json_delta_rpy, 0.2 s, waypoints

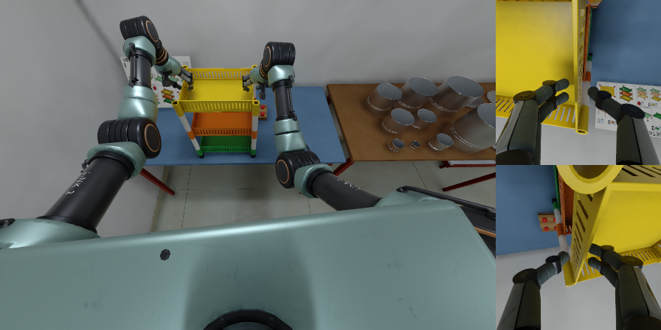R 711 -93 399, 55 21 -81, -5 97 22, 28, tips 0 -23 146, 12 22 147, -12 22 147. L 748 194 397, 29 -17 -94, 14 98 -13, 28, tips 0 23 145, 12 -22 147, -12 -22 146. Base. Camera 119 -6 866, 45 -5 -89, -11 -99 0

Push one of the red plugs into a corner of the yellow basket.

{"right": {"position": {"x": -0.8, "y": 0.4, "z": 50.0}, "thumb": {"thumb_x": 0.0, "thumb_y": 0.0, "thumb_z": 0.1}, "index": {"index_x": 0.0, "index_y": 0.8, "index_z": -0.1}}, "left": {"position": {"x": 0.1, "y": 0.5, "z": 73.7}, "grip": 0.32, "thumb": {"thumb_x": 0.0, "thumb_y": 5.0, "thumb_z": 0.0}, "index": {"index_x": 0.0, "index_y": -6.0, "index_z": 0.0}, "middle": {"middle_x": 0.0, "middle_y": -6.0, "middle_z": 0.0}}, "base": {"forward": -0.2, "left": -0.5, "turn_left": 0.0}}
